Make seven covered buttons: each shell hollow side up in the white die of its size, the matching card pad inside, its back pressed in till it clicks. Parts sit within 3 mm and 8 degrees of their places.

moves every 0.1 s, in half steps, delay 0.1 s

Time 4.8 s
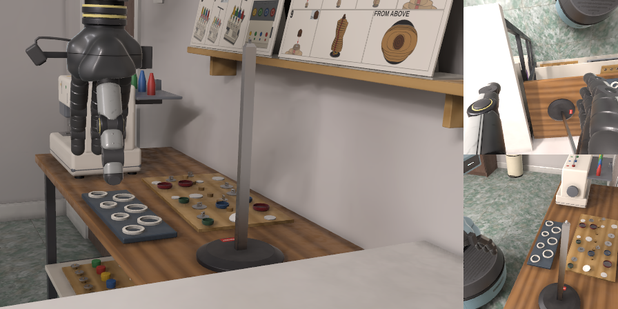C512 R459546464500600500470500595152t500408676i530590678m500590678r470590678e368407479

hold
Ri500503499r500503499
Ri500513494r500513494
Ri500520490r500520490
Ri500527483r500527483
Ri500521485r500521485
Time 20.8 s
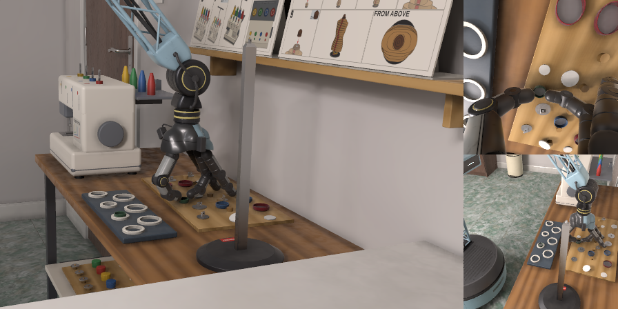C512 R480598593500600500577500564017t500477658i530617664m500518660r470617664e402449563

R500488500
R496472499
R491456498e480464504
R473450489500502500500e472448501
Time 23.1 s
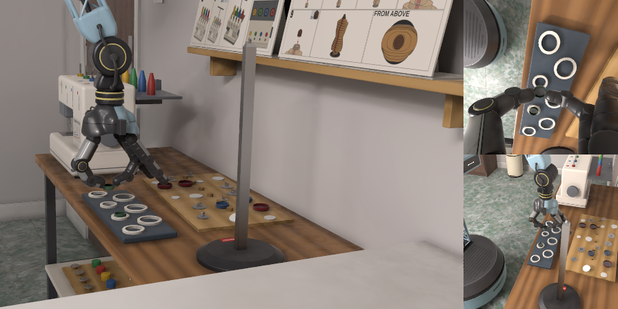C512 R440588577500600500581500558017t500477658i530617663m500518660r470617663e385419557

R500518500
R499526501
R499530501
R499530501
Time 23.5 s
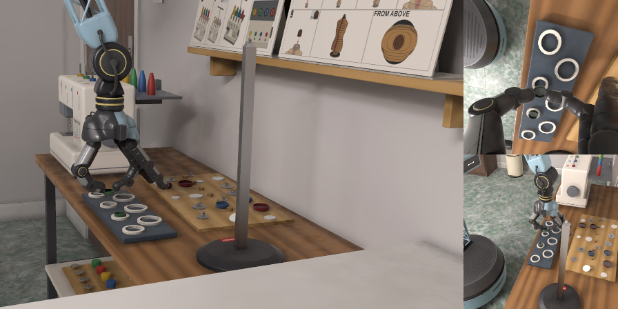C512 R440593577500600500581500558017t500477658i530617663m500518660r470617663e387423558

R500522500
R499514499
hold
hold
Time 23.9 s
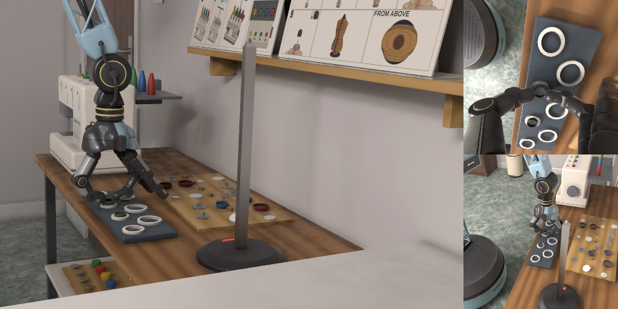C512 R440597577500600500581500558017t500477658i530617663m500518660r470617663e389425559

hold
R500502500t500501500i500502499m500499500r500502499
Rt500501500i500501500m500499500r500501500
R500500500t500499500m500501500
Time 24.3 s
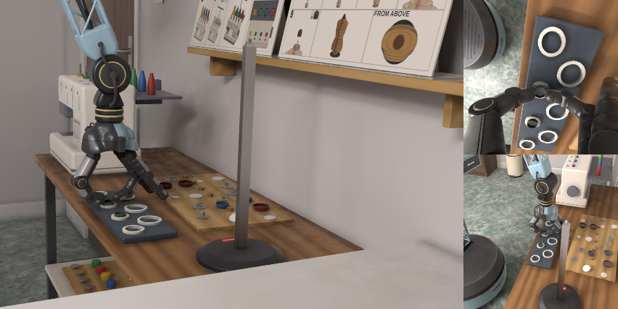C512 R440597577500600500581500558017t500477658i530619662m500518661r470619662e389426559

R500494500
R500488500t500498500i500499501m500502500r500499501
R501482501t500496500i500503498m500505500r500503498
R505472510500504500500t500493500i500505496m500508500r500505496
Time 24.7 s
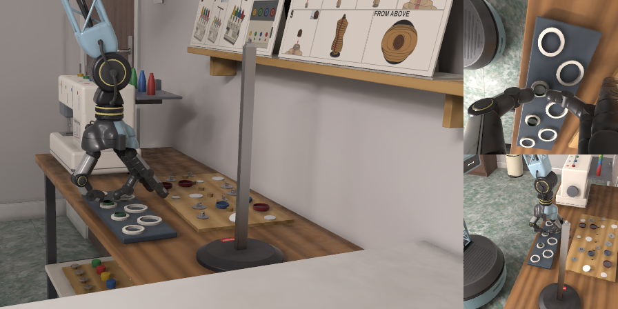C512 R440594577500600500582500558023t500475658i530618663m500521661r470618663e388424558

R511466524500508500500t500491500i500506495m500510500r500506495
R526472548500516500500
R540486569500526500500t500496500i500503497r500503497
R549500583499534501500t500499500
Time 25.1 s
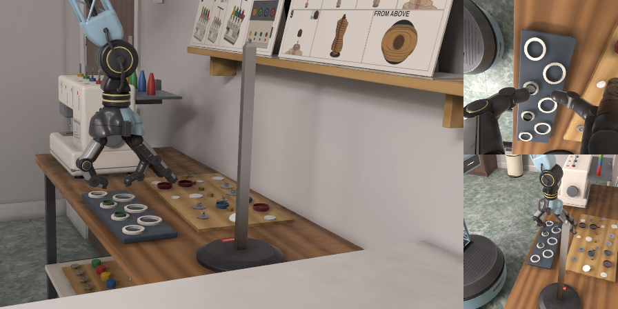C512 R445589586500600500588500547039t500468658i530623659m500530661r470623659e385424564

R551504590500540500500i500502498m500501499r500502498
R551506592499542499500i500504496r500504496
R550506591500540497500i500504496r500504496
R548506587500536497500
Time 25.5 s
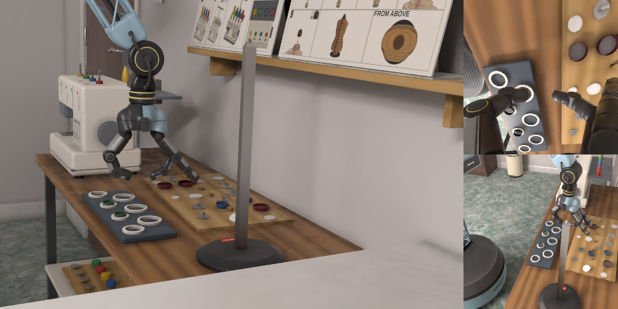C512 R456590606500600500598500519040t500468658i530622659m500530660r470622659e385434579

R546504577501530499500i500504496r500504496
R539502565501522499500
R528502550501514499500
R517502535501508499500
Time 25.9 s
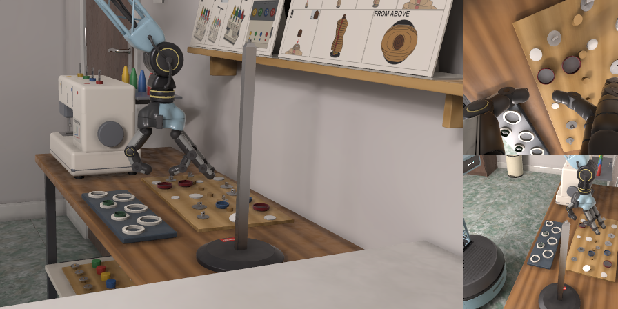C512 R464591622500600500600500500040t500468658i530622660m500530660r470622660e386444588

R512502519
R506502508
hold
R500498500
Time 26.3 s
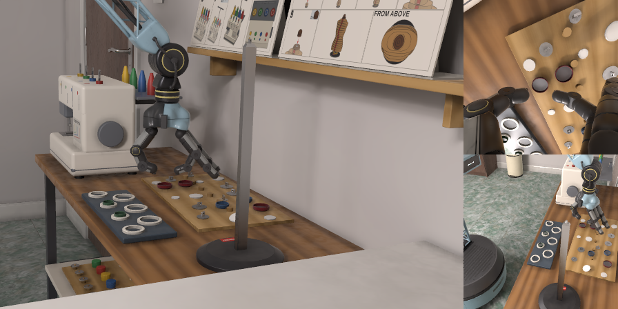C512 R465591624500600500600500499040t500468658i530622660m500530660r470622660e386446589

hold
hold
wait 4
R500506500
R500514500
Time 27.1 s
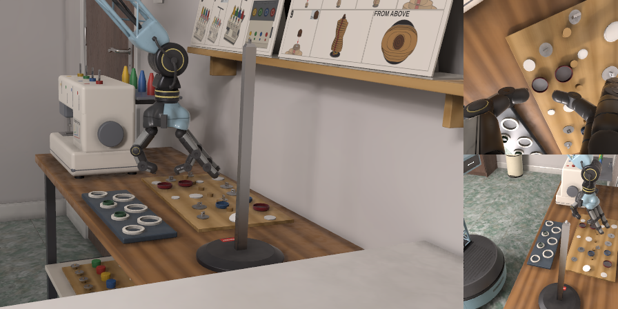C512 R466591624500600500600500499040t500468658i530622660m500530660r470622660e386446589

R500524500
R500530500
R500528500
R500520500
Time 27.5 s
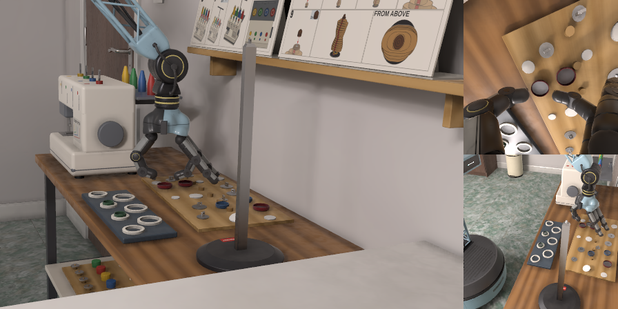C512 R465597624500600500600500499040t500468658i530622660m500530660r470622660e388450590

hold
hold
hold
Rt500504500i500503497m500497500r500503497
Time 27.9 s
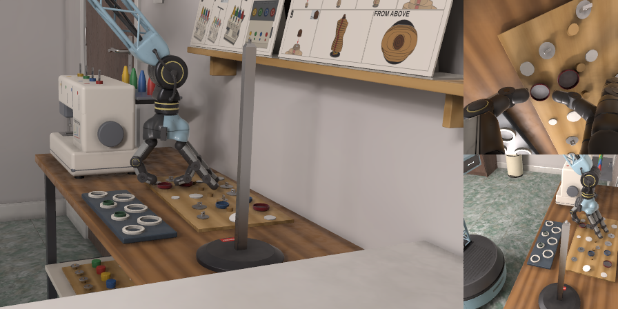C512 R465598624500600500600500499039t500468658i530622660m500530660r470622660e388450590

Rt500505500m500495500
Rt500505500
Rt500504500m500495500
Rm500495500
Rt500498500m500499500
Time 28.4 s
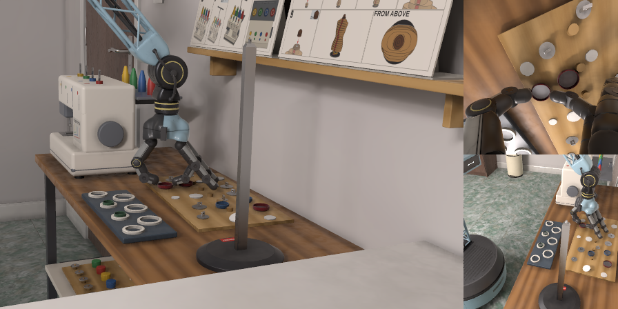C512 R465598624500600500600500499030t500472659i530621660m500525660r470621660e388450590

Rt500499499i500502498m500498499r500502498
Ri500501499m500499499r500501499
Rt500501499i500500499m500498499r500500499
Ri500501499r500501499
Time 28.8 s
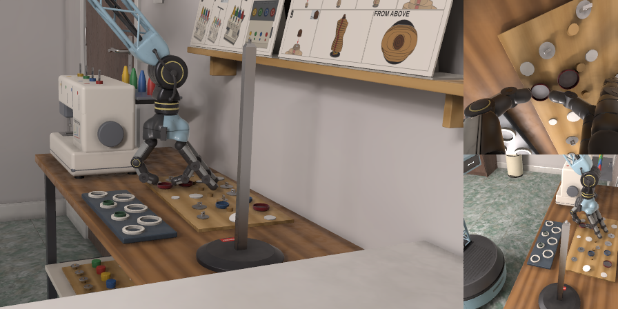C512 R465598624500600500600500499030t500471658i530619662m500524660r470619662e388450590

Ri500501499r500501499
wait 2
R501492499
R500484497
R498468496500502500500
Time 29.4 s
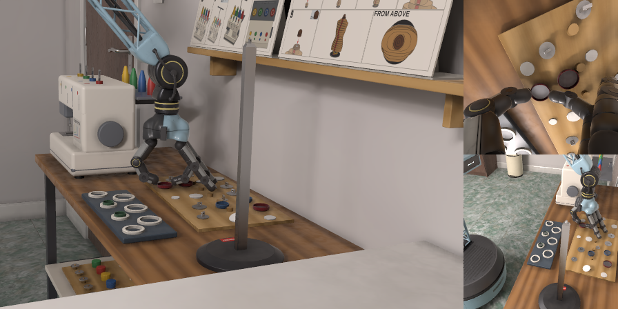C512 R466597624500600500600500499030t500471658i530616664m500524660r470616664e388449590

R494456492500504500500
R480454471500508500500
R465462447500512500500
R451478426499514501500
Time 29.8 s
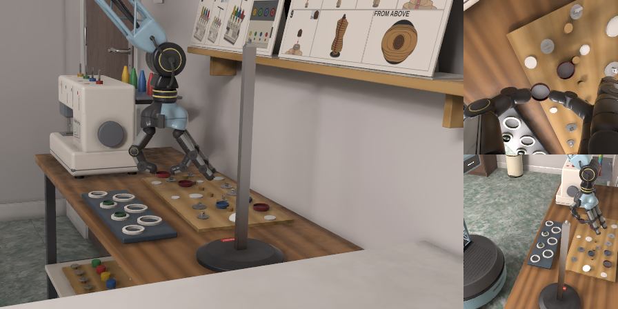C512 R461588617501600501600499493030t500471658i530616664m500524660r470616664e383439586

R446494416499516501500
R446502419499516501500
R451502426499514501500
R460502440499510501500
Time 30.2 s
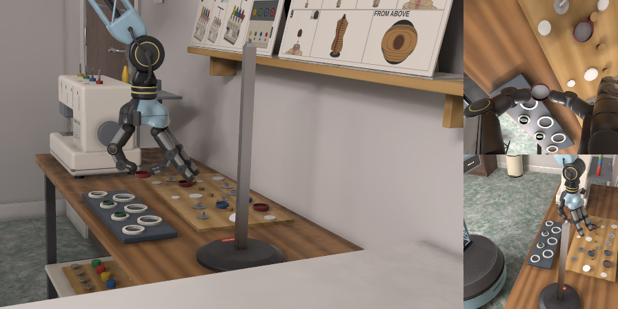C512 R452587602501600500599499483030t500471658i530616664m500524660r470616664e380428580

R469502453499508501500
R480502468
R488500481
R494500492
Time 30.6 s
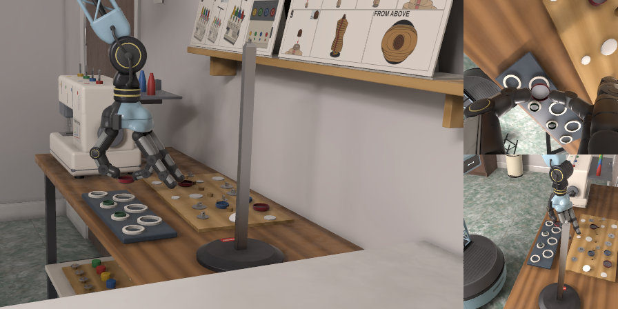C512 R446588593501600500598499478030t500471658i530616664m500524660r470616664e380425577

R497500497
hold
hold
hold
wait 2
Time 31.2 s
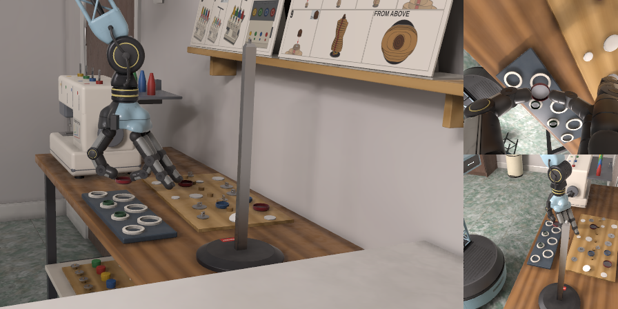C512 R445588592500600500598500479030t500471658i530616664m500524660r470616664e379425577

R500504500
R500510500
R500518500
R500526500
R500530500
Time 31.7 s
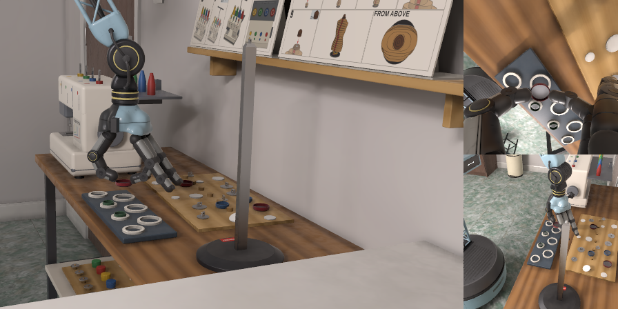C512 R445591592500600500598500479030t500471658i530616664m500524660r470616664e381428577

R500530500
R500522500
R499512499
R499506499
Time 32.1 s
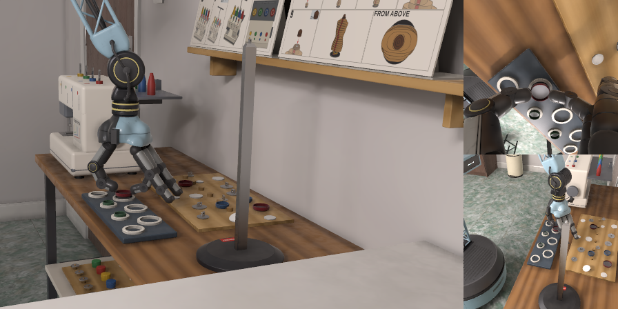C512 R445596592500600500598500479030t500471658i530616664m500524660r470616664e383431578

hold
hold
hold
Ri500502499m500499500r500502499
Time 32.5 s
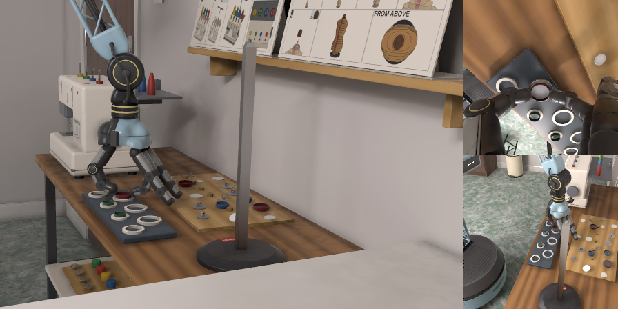C512 R445597592500600500598500479030t500471658i530616664m500524660r470616664e384431578

Rt500501500i500501500m500499500r500501500
Rt500499500m500501500
R501496499
R501490499t500498500m500502500
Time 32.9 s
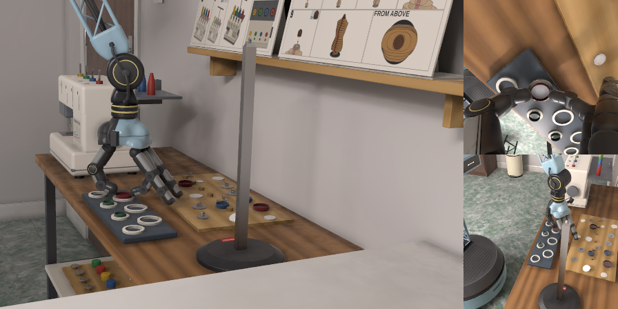C512 R445597592500600500598500479030t500471658i530616664m500525660r470616664e384431578

R501484501t500496500i500504497m500505500r500504497
R506474508503502500500i500506495r500506495
R514466518503504500500i500506495r500506495e483488506
R532470537501508499500t500499500i500505495r500505495e487504523
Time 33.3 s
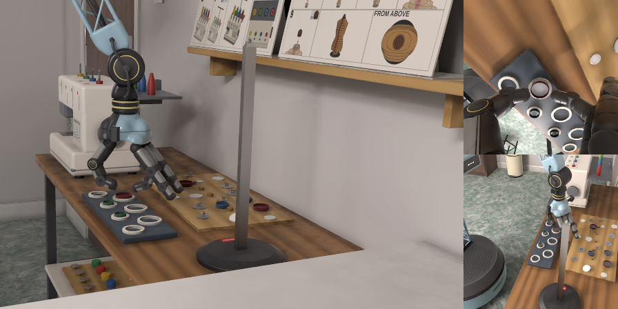C512 R446592593500600501597500477038t500468658i530620661m500529660r470620661e381428578

R547484559501510499500
R560498568501514499500i500503497r500503497
R566504573503518500500
R566506579504520498500
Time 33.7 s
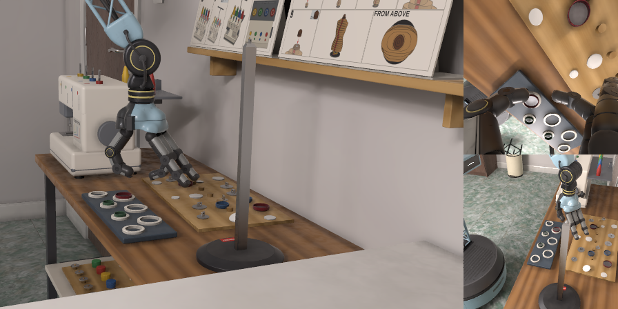C512 R457589606501600502595500469039t500467658i530620661m500530660r470620661e382436585

R566506576504518496500
R560506571504516496500i500505496r500505496
R554504565504514498500
R546504553504510498500i500503497r500503497
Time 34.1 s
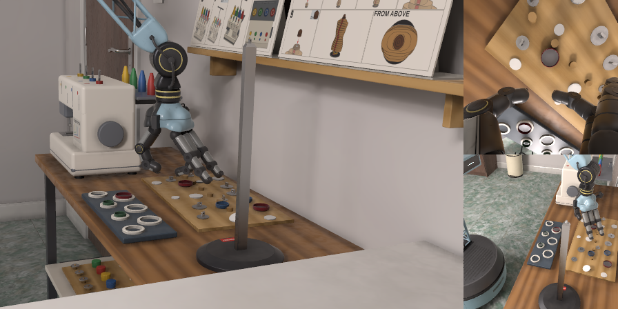C512 R472590624502600504589500455039t500467658i530624658m500530660r470624658e386449592

R537504539503506497500
R524502527
R514500518
R506500508
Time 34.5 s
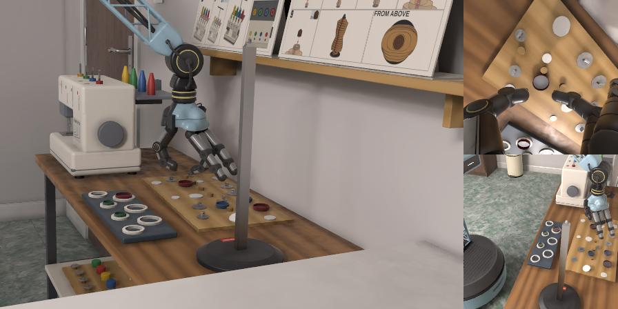C512 R478591631503600505588500453039t500467658i530625657m500530660r470625657e387455594

hold
hold
hold
hold
hold
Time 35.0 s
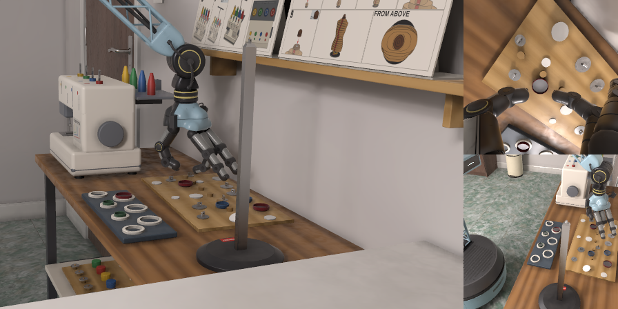C512 R478591631503600505588499453039t500467658i530625657m500530660r470625657e387455594

hold
R500506500
R501514499
R500524497
R499530499
R500526500
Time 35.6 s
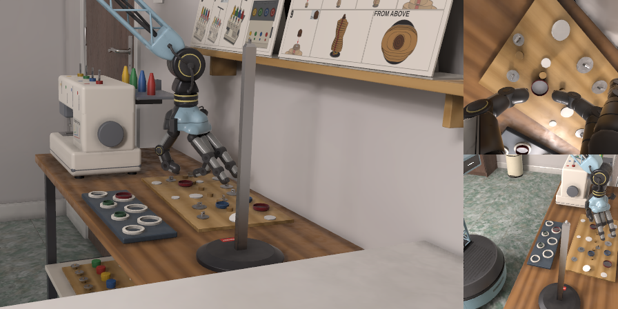C512 R478596631503600505588500453039t500467658i530625657m500530660r470625657e389458594

R500518500
R500508497
hold
hold
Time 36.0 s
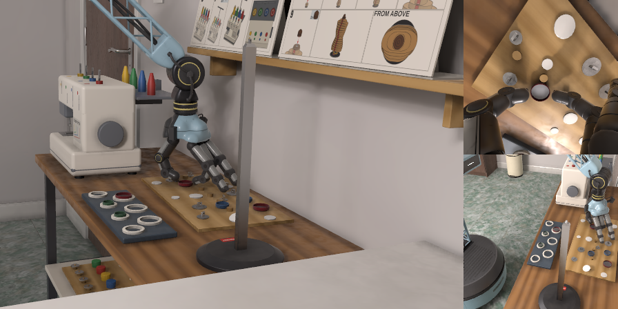C512 R478598631503600505588499453039t500467658i530625657m500530660r470625657e389460594

hold
Rt500504500m500497500
Rt500506500m500495500
Rm500495500
Rm500495500
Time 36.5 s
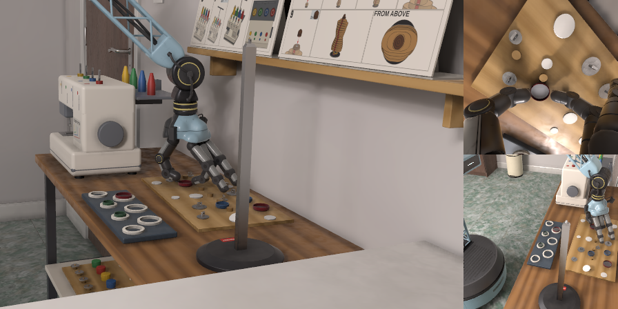C512 R478598631503600505588499453030t500472658i530625657m500526660r470625657e389460594

Rt500503500m500495500
R500500500t500499499i500498502m500498499r500498502
Rt500499499i500495504r500495504
Ri500493506r500493506
Rt500501499i500494505m500498499r500494505
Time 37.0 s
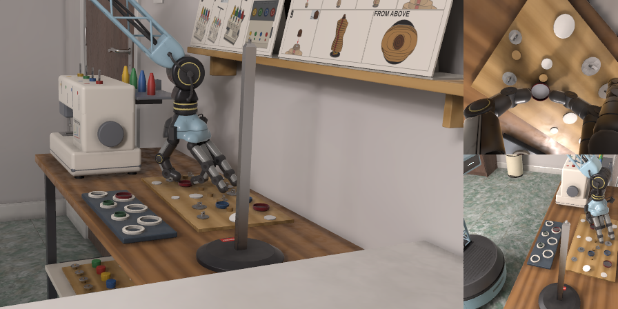C512 R478598631503600505588499453030t500471658i530620661m500524660r470620661e389460594

Rt500502500i500496503r500496503
Ri500497502m500498500r500497502
R500496500
R500488500
R500474497499502501500
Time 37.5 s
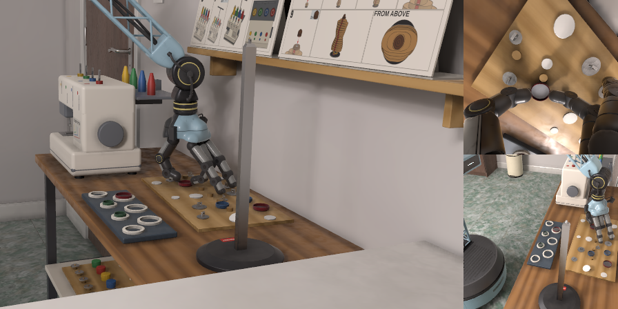C512 R478598631503600505588499453030t500472658i530616664m500525660r470616664e389459594

R497458494
R490454478500502500500
R479458449500504500500
R469472421
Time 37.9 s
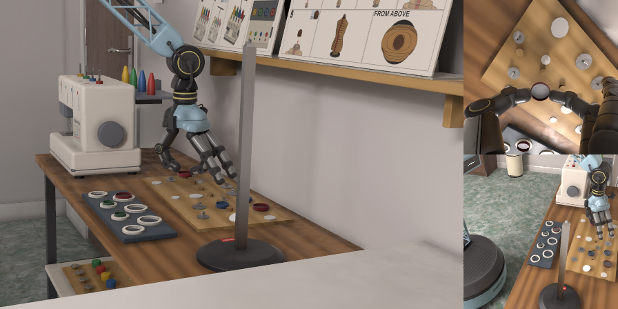C512 R476588625503600505587499451030t500472658i530616664m500525660r470616664e386450592

R464486408500506500500
R461498403500508500500
R460502401499508501500
R461502400499508501500
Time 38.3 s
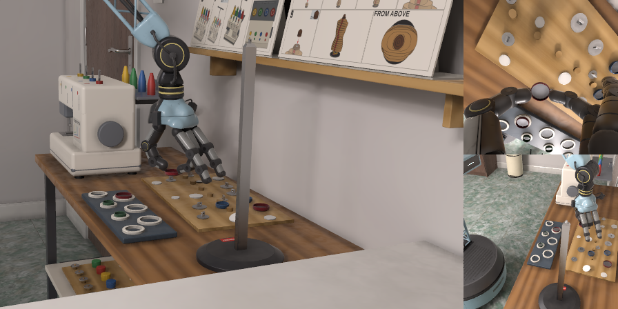C512 R469587607504600505585499447030t500472658i530616664m500525660r470616664e385437583

R460500401499508501500
R461500403500508503500e498464458
R463500410500506503500
R468502422499504501500
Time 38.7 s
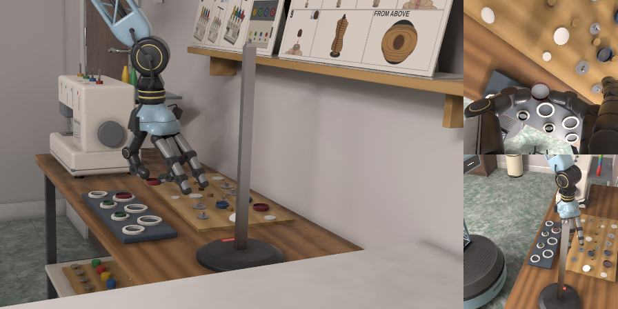C512 R460587586504600505582500442030t500472658i530616664m500525660r470616664e385429573

R474500436
R482500454500502500500
R489500471
R494500483499500501500
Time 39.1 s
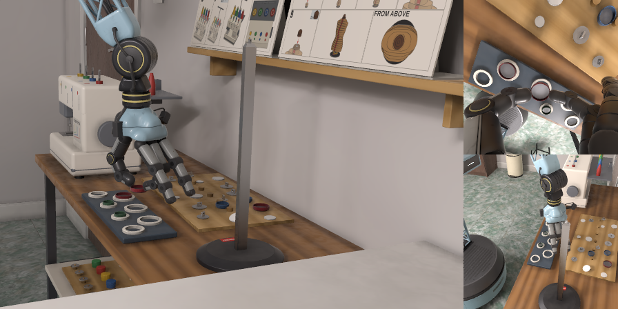C512 R455587573504600505580500441030t500472658i530616664m500525660r470616664e385425566

hold
hold
hold
hold
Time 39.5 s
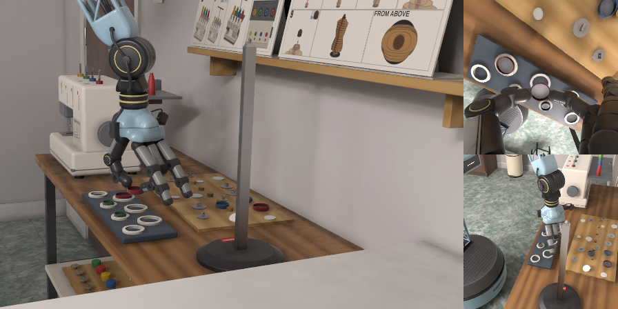C512 R455588572503600504581500441030t500472658i530616664m500525660r470616664e385425566

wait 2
R500502500
R500506500
R500512500
R500518500
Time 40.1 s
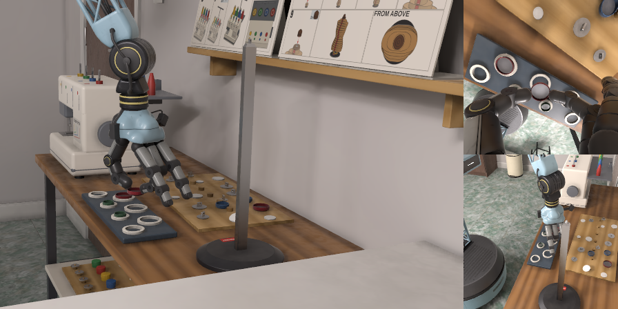C512 R455589572503600504581500441030t500472658i530616664m500525660r470616664e386426567

R500524500
R500526500
R499526499
R500520500
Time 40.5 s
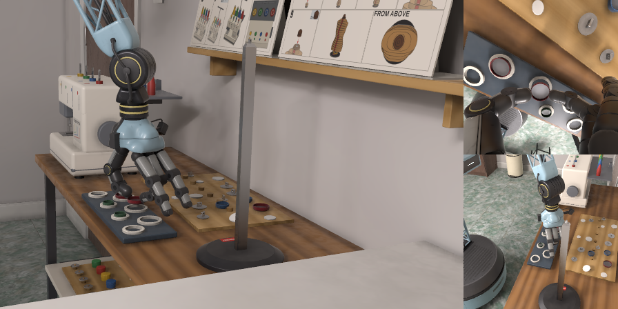C512 R455595572503600504581500441030t500472658i530616664m500525660r470616664e389430567

R500514500
R500508500
hold
hold
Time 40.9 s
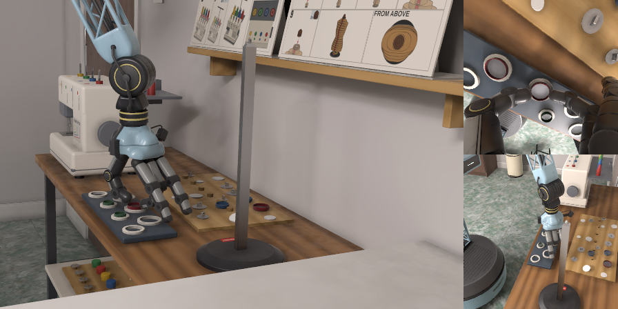C512 R455597572503600504581500441030t500472658i530616664m500525660r470616664e390431567

R500502500m500498499
Rt500501500m500499500
R499500499t500499500m500501500
R499496499
R500488500t500498500m500502500
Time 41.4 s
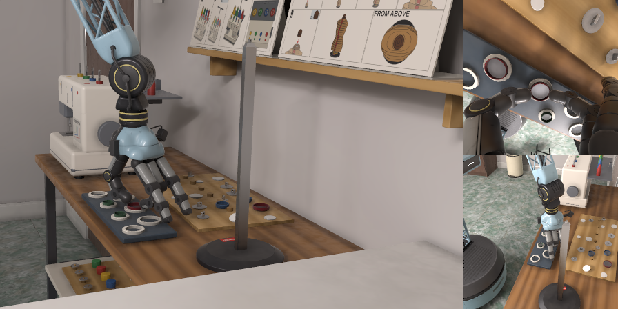C512 R455596572503600504581500441031t500471658i530616664m500525660r470616664e390431567

R503480500t500496500i500504497m500505500r500504497
R514470502501502499500i500506495r500506495
R531464507503502497500i500507495r500507495
R560472511504504496500i500505496r500505496
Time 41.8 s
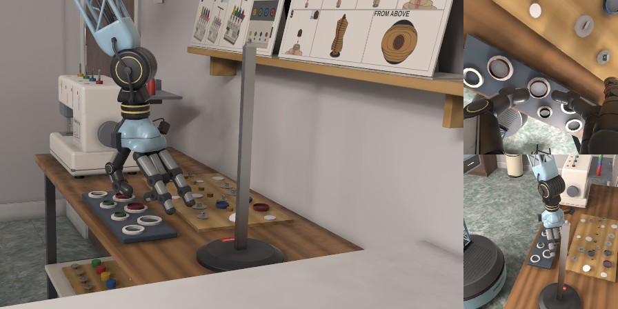C512 R458590573505600505580499440038t500468658i530621660m500530661r470621660e388428566

R583488513505506494500i500503498r500503498
R600500515508510491500
R606504517511512488500i500502498r500502498
R606504520512510487500
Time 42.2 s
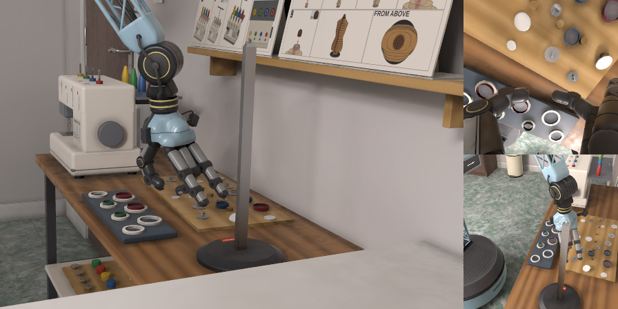C512 R481589577512599511575498434040t500467658i530624658m500530661r470624658e394435564

R607506519512510487500
R607506519512512487500
R606504517512512487500
R603504518512510489500
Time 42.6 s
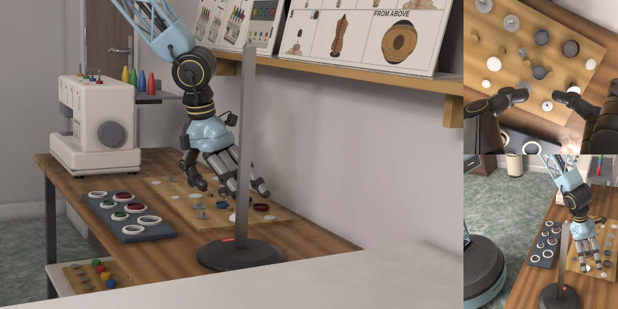C512 R504590581520596518570499428040t500467658i530625657m500530661r470625657e402447561

R597504515511508491500
R581506514508506491500
R563504514507504493500
R541500508
